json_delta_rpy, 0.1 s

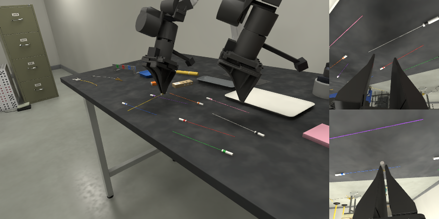R 461 -259 902, 41 15 -90, -37 93 -2, 5. L 350 -32 925, 28 -26 -92, 69 72 1, 31. Camera 767 356 1142, -40 -82 -41, -88 47 -8

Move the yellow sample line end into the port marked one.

{"right": {"position": {"x": 0.8, "y": 2.1, "z": -1.6}, "rotation": {"roll": -0.1, "pitch": 0.1, "yaw": 6.3}, "grip": 0.06}, "left": {"position": {"x": 6.1, "y": -1.8, "z": -2.3}, "rotation": {"roll": -1.1, "pitch": -1.1, "yaw": -2.8}}}
